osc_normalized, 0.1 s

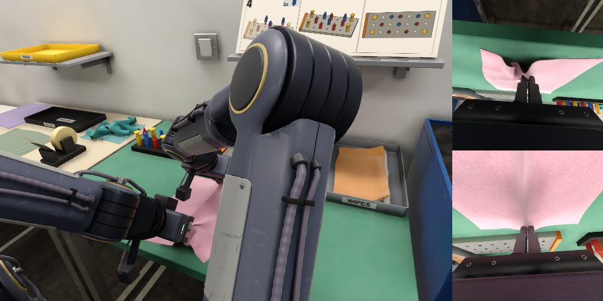R 528 33 31, 57 0 -82, 0 100 -1, 2. L 355 37 30, 67 0 -74, 0 100 0, 2. Base. Camera 15 -252 451, 77 40 -49, 43 -90 -7

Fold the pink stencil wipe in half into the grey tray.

[0.006, 0.000, 0.048, 0.000, 0.000, 0.000, 1.00, 0.001, -0.005, 0.046, 0.000, 0.000, 0.000, 1.00, 0.000, 0.000, 0.000]
